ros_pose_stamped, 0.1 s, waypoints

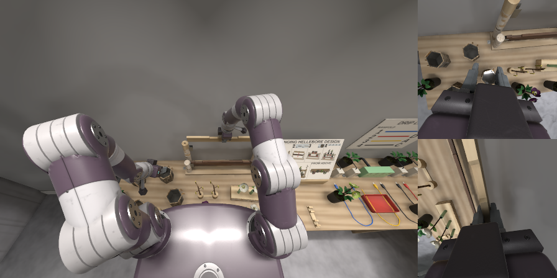R 542 -91 1145, 21 3 -98, 98 2 21, 16. L 341 252 1152, 48 -13 -87, -25 -97 0, 40. Base. Head 0 52. Camera 18 1 1809, 62 0 -79, 0 -100 0
right_pose: {position: {x: 0.5417, y: -0.0907, z: 1.1454}, orientation: {x: 0.696, y: 0.710, z: 0.085, w: 0.063}}
right_gripper: {position: 0.0163}
left_pose: {position: {x: 0.3415, y: 0.2522, z: 1.1524}, orientation: {x: 0.958, y: -0.123, z: 0.257, w: 0.035}}
left_gripper: {position: 0.0398}
base: {forward: 0.0000, left: 0.0000, turn_left: 0.000}
head: {pan: 0.002, tilt: 0.902}

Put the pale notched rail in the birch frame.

right_pose: {position: {x: 0.5462, y: -0.0956, z: 1.1209}, orientation: {x: 0.696, y: 0.711, z: 0.085, w: 0.063}}
right_gripper: {position: 0.0004}
left_pose: {position: {x: 0.3416, y: 0.2519, z: 1.1525}, orientation: {x: 0.958, y: -0.118, z: 0.259, w: 0.032}}
base: {forward: -0.0001, left: 0.0000, turn_left: -0.001}
head: {pan: 0.005, tilt: 0.900}
